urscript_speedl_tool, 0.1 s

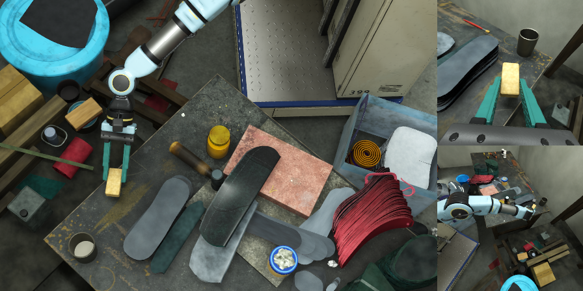R -168 1498 535, -9 61 -79, -99 -1 10, 34. Camera 1938, 6 92 38, 100 -6 0

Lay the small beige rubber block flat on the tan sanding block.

speedl(in_tool([-0.001, -0.003, -0.226, -0.28, 0.02, 0.23]), a=5)
rq_move(253)
